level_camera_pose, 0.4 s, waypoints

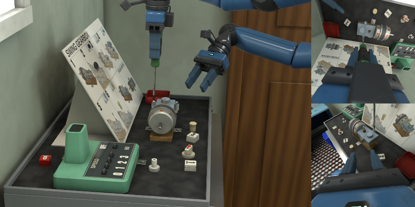R 132 496 1494, -51 55 -66, -79 0 61, 42. L 6 377 1420, -2 100 1, -13 1 -99, 30. Base. Camera 596, 1 35 94, 100 -2 0
R533624623449555434421500561042 L501594605498600501487501401030 B500500500

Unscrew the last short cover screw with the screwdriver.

L502596605498600501464500407000
